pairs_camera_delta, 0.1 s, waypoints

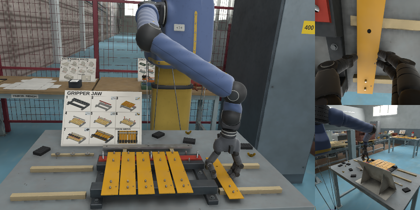R 279 294 1041, -5 95 30, 99 1 12, 52, tips 0 -38 176, 15 36 178, -15 36 178. Base. Camera 607, 5 -95 -30

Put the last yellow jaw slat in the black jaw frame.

position x=+0 y=-27 z=-9 rotation rx=+0.1 ry=-0.2 rz=+0.5 grip=-15 thumb thumb_x=+0 thumb_y=+21 thumb_z=-6 index index_x=+0 index_y=-16 index_z=-4 middle middle_x=+0 middle_y=-16 middle_z=-4 | base forward=+0 left=+0 turn_left=+0.0
